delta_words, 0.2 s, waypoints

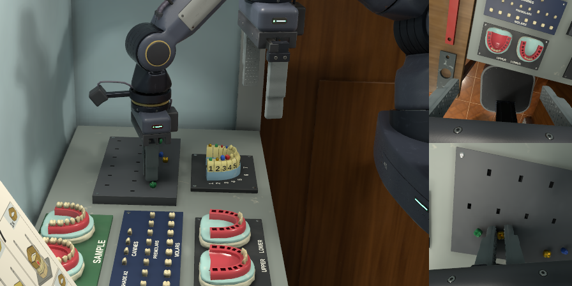R -91 549 1122, 0 100 0, -28 0 96, 10. L 72 306 867, 0 100 0, -19 0 98, 110. Base. Camera 580, 2 40 92, 100 -4 0

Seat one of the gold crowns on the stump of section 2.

R up 1 close 2 L right 0 B500500500
